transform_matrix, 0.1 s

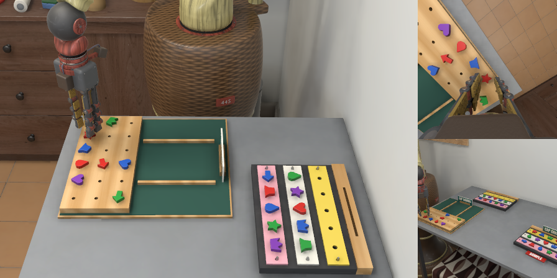R 323 -427 64, 0 1 -100, -81 -58 0, 36. Base. Camera 1393 -511 871, -72 28 -64, 35 94 1
matrix: 0.580 -0.815 0.000 0.323 -0.815 -0.580 0.005 -0.427 -0.004 -0.003 -1.000 0.064; gripper: 0.036
base: 0.000 0.000 0.000

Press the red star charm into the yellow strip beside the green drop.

matrix: 0.580 -0.814 0.000 0.323 -0.814 -0.580 0.006 -0.426 -0.005 -0.003 -1.000 0.053
